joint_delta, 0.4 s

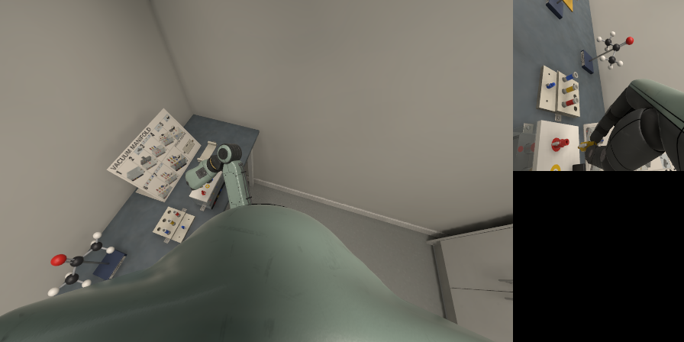R joints -19 9 114 52 -107 -96, 428 297 1050, 25 35 -90, -66 74 11, 0, tips 20 43 148, 22 67 150, 8 54 76, -13 51 67. Torso joints 784. Base. Camera 98 6 1749, 52 5 -86, 9 -100 0

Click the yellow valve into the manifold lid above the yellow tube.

R525511433491518439500t501509497i501492497m500499501r500499501 B500500500
